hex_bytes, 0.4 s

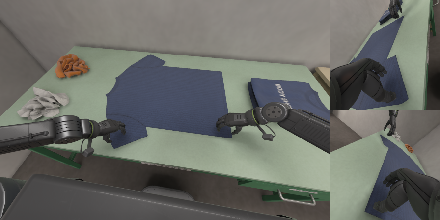R 277 535 267, 0 100 0, -95 0 32, 50, tips 13 8 105, 18 70 105, 3 70 105, -10 72 102, -23 73 92. L -206 520 232, 0 100 0, -73 0 -68, 50, tips 12 -8 104, 18 -70 105, 3 -71 105, -10 -71 102, -23 -73 92. Base. Head 9 54. Camera 1380, 0 81 58, 100 0 0

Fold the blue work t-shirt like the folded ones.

7FA7FC89280080080061B80080080080080080080080080080080080080080080080C8049127FF7FD81961E800800800800800800800800800800800800800800800800800800800800
